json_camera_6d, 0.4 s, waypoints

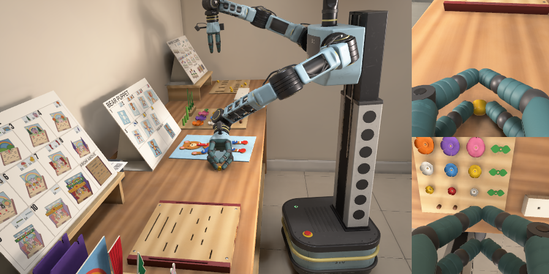R 47 -437 1696, 10 93 36, 10 -37 92, 0, tips 19 -5 130, 19 8 131, -19 7 130, -19 -7 130. L 47 94 1214, -9 75 -65, -99 1 15, 0, tips 19 5 131, 19 -8 131, -19 -14 131, -19 13 131. Base. Camera 1343, -7 -93 -37
{"right": {"position": [0.047, -0.437, 1.696], "rotation": [-0.989, 0.057, 0.133, 0.103, -0.371, 0.923], "gripper": 0.000, "thumb": [0.019, -0.005, 0.130], "index": [0.019, 0.008, 0.131], "middle": [-0.019, 0.007, 0.130], "ring": [-0.019, -0.007, 0.130]}, "left": {"position": [0.047, 0.094, 1.214], "rotation": [-0.120, -0.658, -0.743, -0.989, 0.012, 0.150], "gripper": 0.000, "thumb": [0.019, 0.005, 0.131], "index": [0.019, -0.008, 0.131], "middle": [-0.019, -0.014, 0.131], "ring": [-0.019, 0.013, 0.131]}, "base": [0.000, 0.000, 0.000]}

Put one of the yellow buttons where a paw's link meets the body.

{"right": {"position": [0.047, -0.437, 1.696], "rotation": [-0.989, 0.057, 0.134, 0.103, -0.372, 0.923], "gripper": 0.000, "thumb": [0.019, -0.003, 0.130], "index": [0.019, 0.005, 0.129], "middle": [-0.019, 0.003, 0.129], "ring": [-0.019, -0.003, 0.129]}, "left": {"position": [0.048, 0.093, 1.214], "rotation": [-0.120, -0.658, -0.743, -0.989, 0.011, 0.149], "gripper": 0.000, "thumb": [0.019, 0.001, 0.129], "index": [0.019, -0.004, 0.129], "middle": [-0.019, -0.008, 0.129], "ring": [-0.019, 0.006, 0.129]}, "base": [0.000, 0.000, 0.000]}
